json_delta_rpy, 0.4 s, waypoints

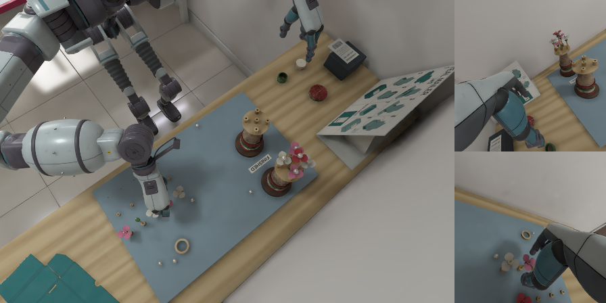R 787 -256 89, 0 0 -100, 88 -47 0, 32, tips 21 22 153, 22 94 155, 8 54 88. L 679 361 293, 0 0 -100, -100 0 0, 68, tips 22 2 154, 21 -118 155, 9 -54 92. Base. Camera 1005 -210 949, -25 24 -94, 62 79 4

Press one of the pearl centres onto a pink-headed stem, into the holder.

{"right": {"position": {"x": 0.0, "y": 0.0, "z": 12.5}, "grip": 0.30, "thumb": {"thumb_x": 0.1, "thumb_y": -3.2, "thumb_z": 0.0}, "index": {"index_x": -0.2, "index_y": 2.8, "index_z": 0.0}, "middle": {"middle_x": 0.0, "middle_y": 0.0, "middle_z": 4.0}}, "left": {"position": {"x": -0.2, "y": 0.0, "z": -0.1}, "thumb": {"thumb_x": 0.1, "thumb_y": -0.2, "thumb_z": 0.0}, "index": {"index_x": 0.1, "index_y": -0.4, "index_z": 0.0}, "middle": {"middle_x": 0.0, "middle_y": 0.0, "middle_z": 0.1}}, "base": {"forward": 0.2, "left": 0.1, "turn_left": 0.0}}
